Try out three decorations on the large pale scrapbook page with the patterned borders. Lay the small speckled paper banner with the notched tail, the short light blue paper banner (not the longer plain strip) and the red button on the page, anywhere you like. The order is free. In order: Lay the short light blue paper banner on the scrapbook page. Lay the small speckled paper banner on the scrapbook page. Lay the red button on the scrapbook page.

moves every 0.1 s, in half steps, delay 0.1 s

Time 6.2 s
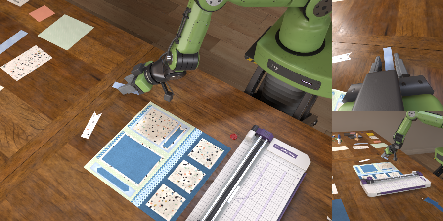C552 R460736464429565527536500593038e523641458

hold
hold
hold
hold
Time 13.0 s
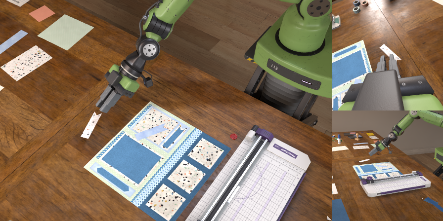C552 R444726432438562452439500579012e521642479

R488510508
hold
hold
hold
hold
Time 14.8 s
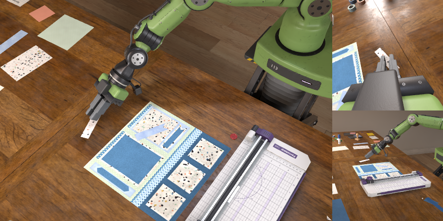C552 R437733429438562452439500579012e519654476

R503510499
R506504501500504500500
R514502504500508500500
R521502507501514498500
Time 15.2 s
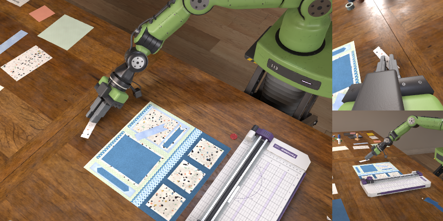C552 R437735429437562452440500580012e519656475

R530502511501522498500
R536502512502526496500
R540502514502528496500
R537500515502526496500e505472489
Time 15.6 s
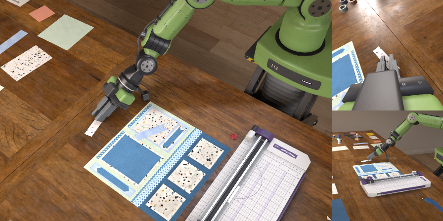C552 R443735431431562464454500589012e520648473

R534500513502524496500e504480491
R524500509501518498500e504486491
R517500506501510498500
R509492504
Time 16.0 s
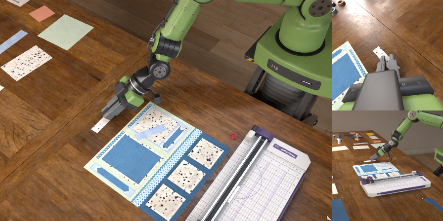C552 R448735433427563474467501594012e520645472

R504484502501500498526
R504476500500486500500
R506474501500470500500
R508474506500456500500
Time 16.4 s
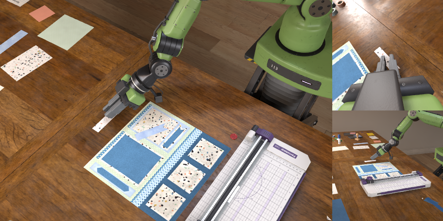C552 R449732433429564470462500592016e521641475

R510476507500448500500
R511478509499448502500
R513480510497454501500
R514484513498462499500
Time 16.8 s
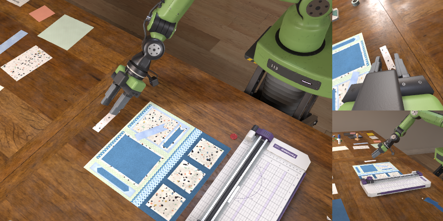C552 R451729434441564450435500576038e521641483

R512486512500472500500
R507492508499484502500
hold
hold
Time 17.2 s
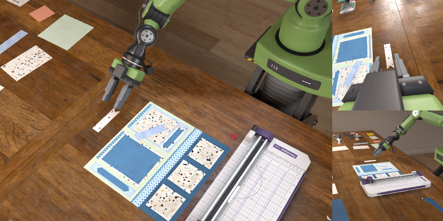C552 R453726437453564439421500561038e521643488

hold
R495498491
R487502481
R480510471
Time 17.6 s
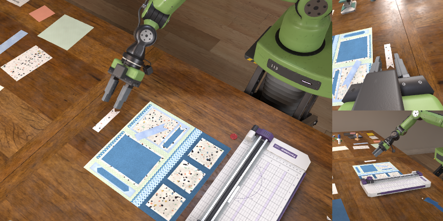C552 R452726436453563438421500561038e521644488

R478516470
R482522476
R490524484500500500500
R497522492
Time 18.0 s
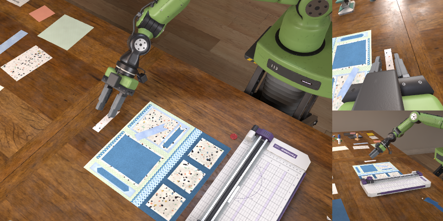C552 R447731430453564438421501561038e519652483

R500516496
R501514498
R502512501
hold
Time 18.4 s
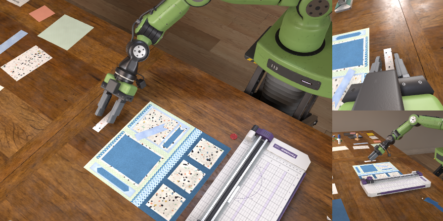C552 R447735429453564438421501561038e519656482

hold
hold
R502502501501500498484
hold
hold
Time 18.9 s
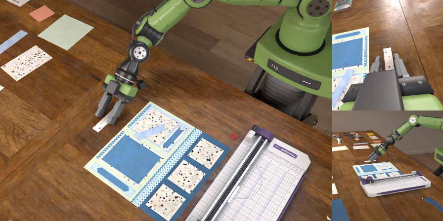C552 R447735429453564438421500561038e519656482

R502502501500500500500
hold
hold
hold
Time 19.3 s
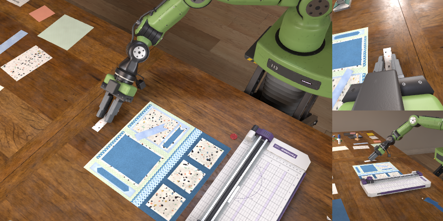C552 R446735429453563439421500561022e519656482

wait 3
R505494498
R505486498
R503470499
R502460501
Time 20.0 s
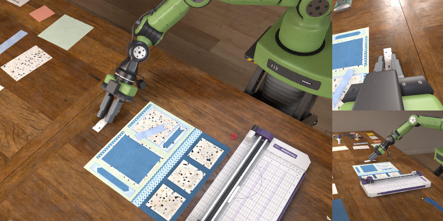C552 R447734429453564439421500561022e519654482

R501462503
R502468501
R502480501
hold
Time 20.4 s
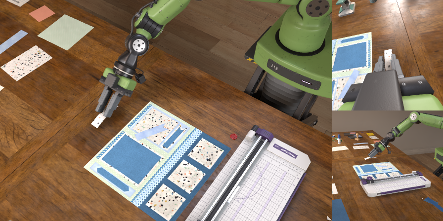C552 R447728429453564439421500561022e520649483

R502496501
hold
R505494498
R519488491
R539480483
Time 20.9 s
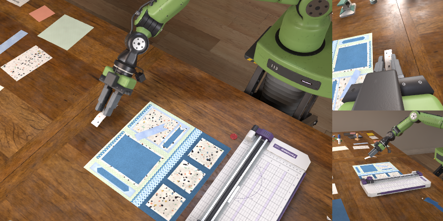C552 R447727429453564438421501561022e520648483

R562480471503500499500
R579484461e514442484
R592490456
R598494454501500498500
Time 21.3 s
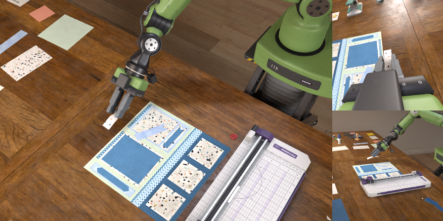C552 R461723422453564439421500561022e523635479

R599500453503500497500
R598504450
R597510452502500496500
R595516455502500496500
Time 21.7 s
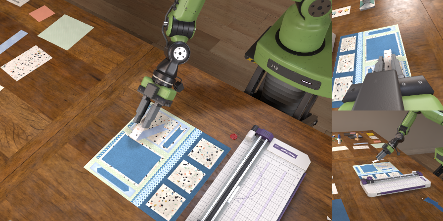C552 R482724412454566440421500561022e525628471

R584522461
R568528467
R545532479
R525530489
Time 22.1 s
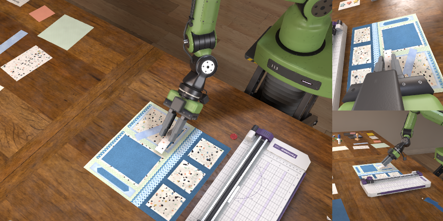C552 R496729405455567441421500561022e526630464

R511522496
R504512502500500500511
R501504503
hold
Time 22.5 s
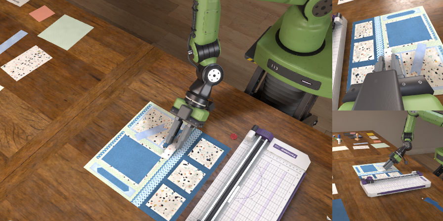C552 R500734403455567441421501561022e524635462

hold
hold
R500490500
R502482501500500500480
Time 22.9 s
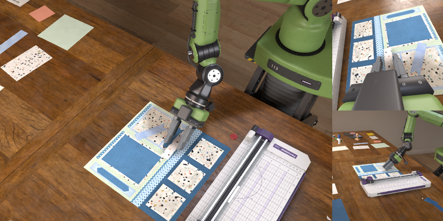C552 R500734403455567441421501561033e524635462

R502480501
R502482501
R502488501
hold
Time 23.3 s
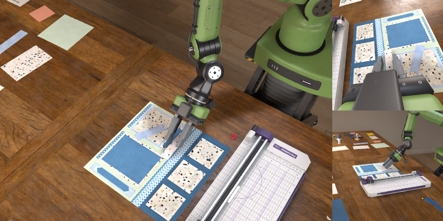C552 R500731403455567441421501561021e525632462

hold
R499500502
R499510502
R501518503
R502518501e491524505
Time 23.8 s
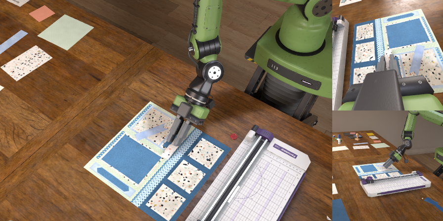C552 R500732403455567441421501561013e525633462

R502514501
hold
hold
hold
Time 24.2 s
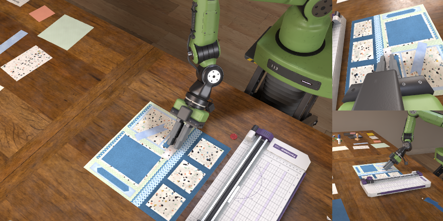C552 R500735403455567441421501561013e524636463

R505480502500496500500
R512464503500490500520
R527456504500478500500
R538460504502464501500
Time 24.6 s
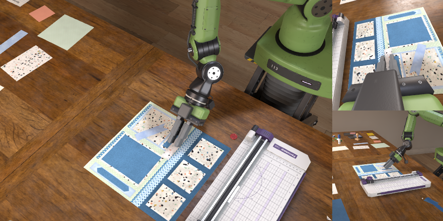C552 R501731403457567440419501558013e525632464

R546468506502452501500
R551476508500448500500
R552482511500448500500
R552486511500448500500
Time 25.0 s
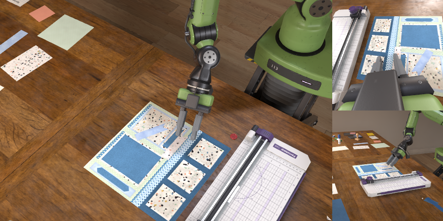C552 R511724405480568429404500526033e526627474

R550490510500446500500
R550492510500446500500
R551496512500448500500
R551496512500448500500
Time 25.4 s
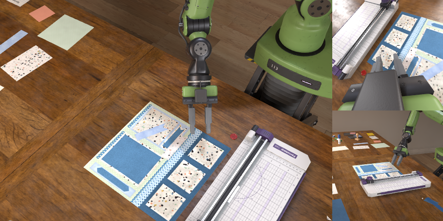C552 R522723407509568427401499488033e526626476

R551500512503448499500
R552502515503448499500
R556504517500448500500
R555504519500450500500
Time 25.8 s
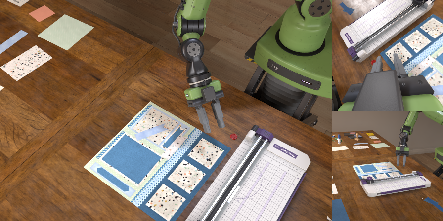C552 R531723409532569435410500456033e526627474

R550508516502456501500
R543510513503464499500
R533512510501472498500
R520512509500482500500
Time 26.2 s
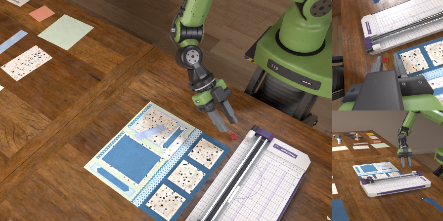C552 R542725413553569450431500427033e526629467

R509508504
R505502502500498500500
R502498501500498500500
hold
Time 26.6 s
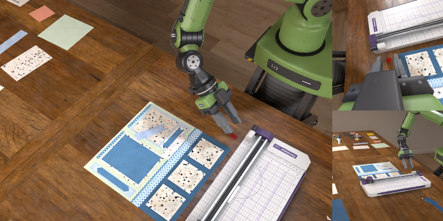C552 R544727414555569454436500423033e525630466

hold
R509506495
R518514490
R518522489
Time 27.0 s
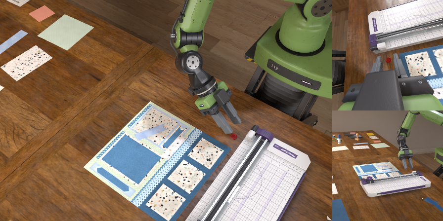C552 R545728413556569454436500423033e525631465

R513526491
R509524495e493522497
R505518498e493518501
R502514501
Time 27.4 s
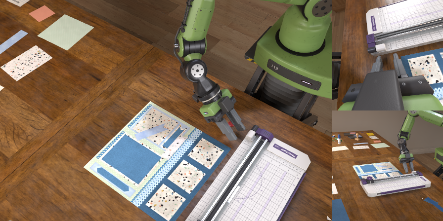C552 R548733411556569454436500423033e524635463

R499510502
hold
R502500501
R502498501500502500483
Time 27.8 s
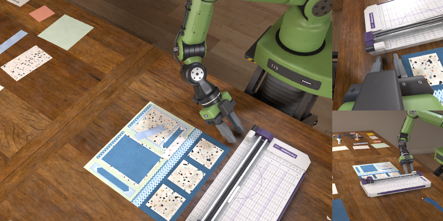C552 R547736411556569454436500423033e523637463

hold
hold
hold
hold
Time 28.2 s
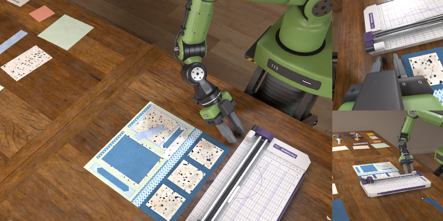C552 R548736411555569453435500424018e523637463

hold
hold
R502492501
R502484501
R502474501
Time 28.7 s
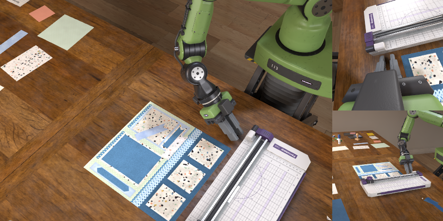C552 R548734411555569453435500424016e524636464

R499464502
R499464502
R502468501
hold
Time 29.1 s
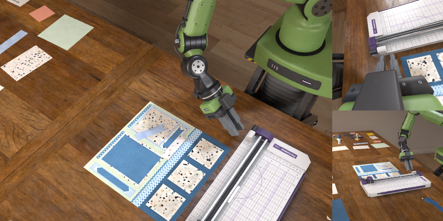C552 R547729411555569453435500424016e525631464

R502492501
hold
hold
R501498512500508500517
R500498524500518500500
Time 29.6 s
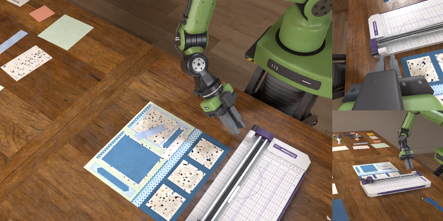C552 R548727412554569452434500425016e526629466

R498500532499528502500
R498502534499536502500
R497506531500538500500
R497512530501536498500
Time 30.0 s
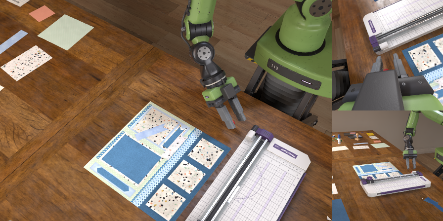C552 R547728418541569441418500443033e525628475

R498518528500528500500
R498522523500520500500
R500524515500512500500
R503522508
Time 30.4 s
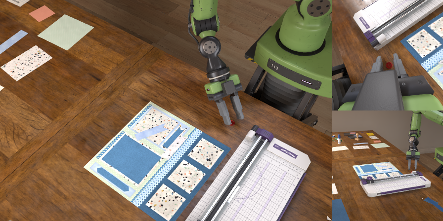C552 R546733423531569435410500457033e523632481

R503516503
R501510503
hold
hold
